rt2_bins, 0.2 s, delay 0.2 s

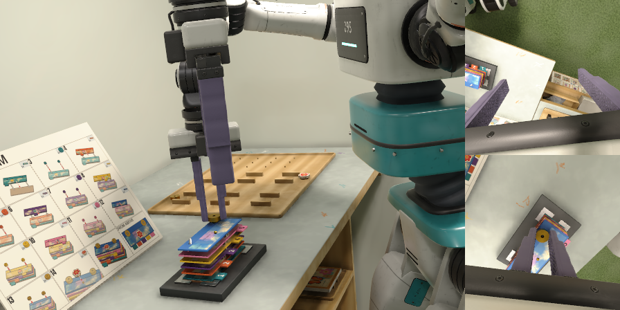R 438 30 98, 0 0 -100, -100 0 0, 23. L 426 397 290, 0 0 -100, 0 100 0, 128. Base. Camera 447 1102 462, -5 -97 -23, -99 8 -11

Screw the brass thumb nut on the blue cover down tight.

0 128 128 128 128 128 136 180 128 128 128 128 128 128 0 128 128 128
